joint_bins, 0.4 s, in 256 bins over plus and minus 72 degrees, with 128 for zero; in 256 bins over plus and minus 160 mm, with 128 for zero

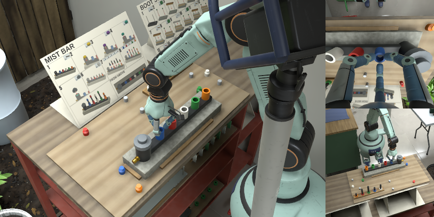R joints -14 14 123 -3 37 -44, 372 91 130, -1 -1 -100, 50 86 -1, 23, tips 0 -20 146, 17 10 146, -16 10 146. Torso joints 291. Base. Camera -176 682 1082, 46 -51 -73, -74 -67 0

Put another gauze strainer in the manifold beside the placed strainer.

130 127 122 129 135 126 62 128 124 128 132 130 129 124 130 129 128 128 128 128
